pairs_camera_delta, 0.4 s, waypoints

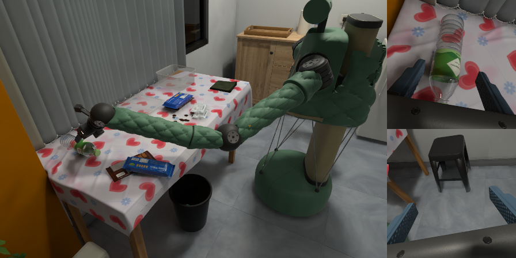R 938 -602 2058, -83 34 43, 20 -54 82, 110. L -460 25 1026, -61 37 70, 52 -48 71, 78. Base. Camera 1430, -3 -84 -54

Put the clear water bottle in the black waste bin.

R: position x=+0 y=+0 z=+0 | L: position x=-33 y=+49 z=+48 rotation rx=+0.0 ry=-1.6 rz=-1.2 | base forward=+0 left=+0 turn_left=+0.0
